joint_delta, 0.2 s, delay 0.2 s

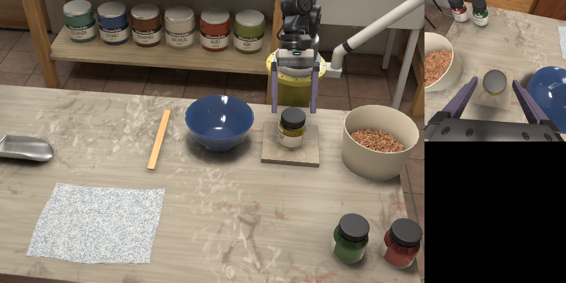R joints 10 -41 51 125 42 14 125, 302 -14 116, 57 6 -82, 11 -99 0, 80. Camera 1243 -90 881, -72 -9 -69, -12 99 0

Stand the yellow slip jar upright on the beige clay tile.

R508559306562372564629500
